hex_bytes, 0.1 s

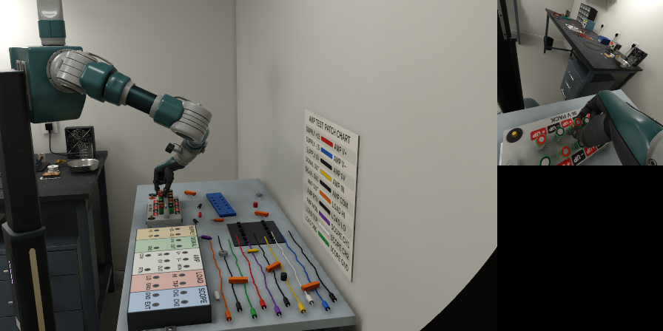R -317 542 1683, -17 97 -18, -82 -4 57, 5, tips 15 33 125, 15 61 126, 7 45 63, -11 43 56, -22 42 51. Base. Camera 627, 0 26 97, 100 1 0

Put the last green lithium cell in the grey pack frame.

7F680281F800800800FFF800800800800800800800800800800800800800800800800800800
